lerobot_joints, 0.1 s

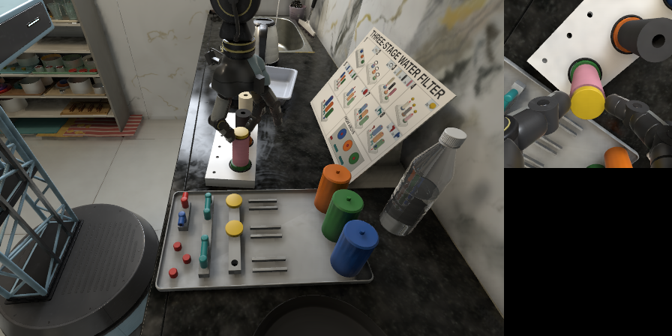R joints 11 39 2 113 3 27 -48, 656 -96 143, 2 4 -100, 81 59 3, 34, tips 0 -30 175, 30 95 176, 0 28 178, -30 94 177. Torso joints 625. Base. Camera 618 -618 516, 9 72 -69, 99 -10 3
{"j1.pos": 11.4, "j2.pos": 38.8, "j3.pos": 1.6, "j4.pos": 113.2, "j5.pos": 2.6, "j6.pos": 27.4, "j7.pos": -48.4, "grip.pos": 23, "thumb_x.pos": 0.0, "thumb_y.pos": -30.1, "thumb_z.pos": 175.3, "index_x.pos": 30.3, "index_y.pos": 95.1, "index_z.pos": 175.9, "middle_x.pos": 0.0, "middle_y.pos": 27.5, "middle_z.pos": 178.0, "ring_x.pos": -30.3, "ring_y.pos": 94.3, "ring_z.pos": 176.6, "t1.pos": 624.5, "forward.pos": 0.0, "left.pos": 0.0, "turn_left.pos": 0.0}

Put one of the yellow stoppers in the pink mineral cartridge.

{"j1.pos": 11.4, "j2.pos": 38.8, "j3.pos": 1.6, "j4.pos": 113.3, "j5.pos": 2.6, "j6.pos": 27.3, "j7.pos": -48.4, "grip.pos": 23, "thumb_x.pos": 0.0, "thumb_y.pos": -31.0, "thumb_z.pos": 175.3, "index_x.pos": 30.3, "index_y.pos": 94.9, "index_z.pos": 176.0, "middle_x.pos": 0.0, "middle_y.pos": 27.5, "middle_z.pos": 177.0, "ring_x.pos": -30.3, "ring_y.pos": 94.3, "ring_z.pos": 176.7, "t1.pos": 624.5, "forward.pos": -0.1, "left.pos": 0.0, "turn_left.pos": 0.0}
